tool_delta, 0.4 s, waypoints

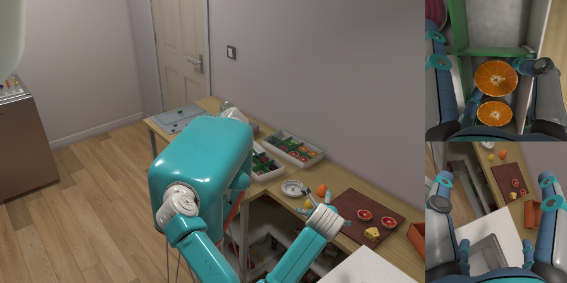R 305 762 761, 26 64 73, 93 4 -37, 126, tips 0 -73 123, 72 0 123, 0 72 123, -72 0 123. L 138 1138 1613, 10 99 -12, -29 -8 -95, 50, tips 0 31 123, 87 0 116, 0 -33 123, -88 0 115. Base. Camera 1172, -2 54 84, 100 3 0

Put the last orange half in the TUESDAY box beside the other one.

R500500500 L499500500500500500506t500504500i501500500m500497500r500500500 B500500500
